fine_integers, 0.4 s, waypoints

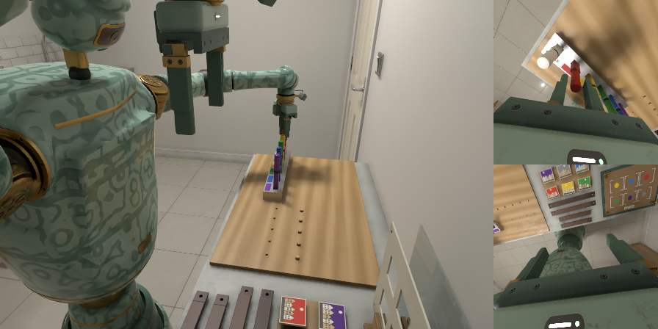R 377 -164 478, 0 0 -100, 0 -100 0, 110. L 418 644 157, 1 -1 -100, 51 -86 1, 30. Base. Camera 512 -542 590, -18 88 -43, 98 20 -1
37734,-16366,47776,-31415,12,60,11000,41788,64421,15728,30204,8286,95,3000,0,0,0

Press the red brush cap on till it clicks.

37747,-16368,47757,-31414,-1,17,11000,41787,64424,15730,30295,8200,88,1700,13,-16,0
